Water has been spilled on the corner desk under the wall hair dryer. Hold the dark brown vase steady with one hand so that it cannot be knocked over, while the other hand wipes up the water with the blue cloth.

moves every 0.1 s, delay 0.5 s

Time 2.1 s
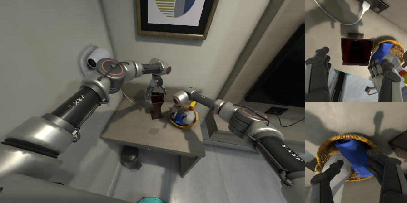C543 R546664379513598518413503549057t500460645i523534647m500534647r477534647e587584304 L504626403503600499598497518126t500576645i523426647m500426647r477426647e455549333

R500501501t500501500i500501500m500501500r500501500 L500502500
R503505501501499500500 L499507499
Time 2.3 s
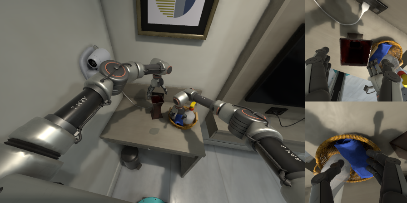C543 R547665379513597518413503549053t500462645i523532646m500532646r477532646e587585304 L505626404503600500598497519126t500576645i523426647m500426647r477426647e458550333

R506511502 L499514499500501500500
R508516503501499500500 L500518499
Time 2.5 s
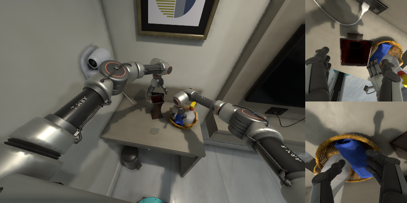C543 R547665379513597518413502549051t500464645i523532646m500532646r477532646e587585304 L505626404503600500598497519126t500576645i523426647m500426647r477426647e458550333

R506519504 L501520499e503510500
R505519504501499500500 L501520499e506510500
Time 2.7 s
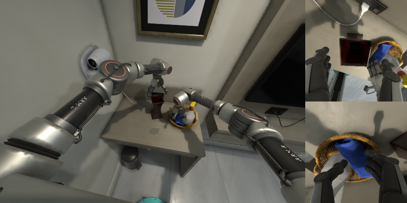C543 R547665379513597518413502549038t500472644i523528646m500528646r477528646e587585304 L505626404503600500598497519126t500576645i523426647m500426647r477426647e458550333

R503517503t500499500 L500519500
R502516502 L500517500
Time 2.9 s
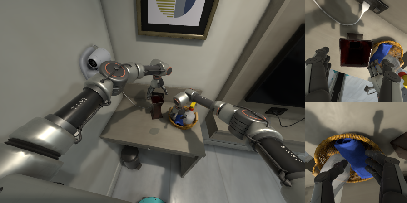C543 R548666379513597519412502548045t500469645i523531646m500531646r477531646e588585304 L505628404503600500598497519126t500576645i523426647m500426647r477426647e458551333

R502511503 L501512501
R501507501 L500508500
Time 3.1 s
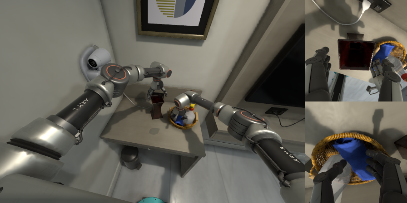C543 R550671380513597520412502547048t500467645i523533646m500533646r477533646e587587304 L505633403503600500598497518126t500576645i523426647m500426647r477426647e458554333

hold
R500501500
